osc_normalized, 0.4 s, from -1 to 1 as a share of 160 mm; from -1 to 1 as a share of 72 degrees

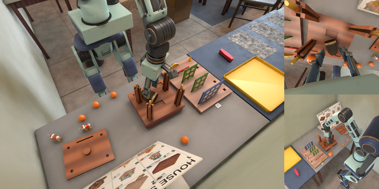R 469 28 93, -8 -4 -100, 44 -90 0, 58. Base. Camera 804 -210 629, -50 29 -81, 54 84 -4

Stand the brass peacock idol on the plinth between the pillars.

[0.001, 0.000, -0.110, -0.005, 0.005, 0.000, 0.16, 0.000, 0.000, 0.000]
